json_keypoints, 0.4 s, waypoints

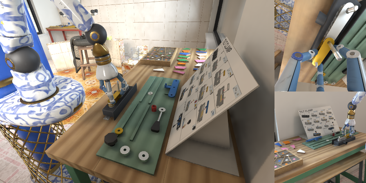R 401 87 912, 12 0 -99, 99 -5 12, 50, tips 0 -16 147, 35 20 146, -37 21 146. Base. Camera 704 -356 1246, -34 79 -52, 93 36 -6
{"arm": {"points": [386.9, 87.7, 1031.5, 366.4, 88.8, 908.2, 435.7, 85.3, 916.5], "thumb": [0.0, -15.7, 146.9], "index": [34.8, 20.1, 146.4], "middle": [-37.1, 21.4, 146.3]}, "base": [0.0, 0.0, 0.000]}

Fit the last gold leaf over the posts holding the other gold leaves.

{"arm": {"points": [387.2, 86.6, 1032.8, 363.8, 88.0, 909.3, 438.1, 85.4, 917.9], "thumb": [0.0, -19.1, 147.2], "index": [37.5, 22.0, 146.4], "middle": [-39.6, 22.5, 146.5]}, "base": [0.0, 0.3, -0.001]}
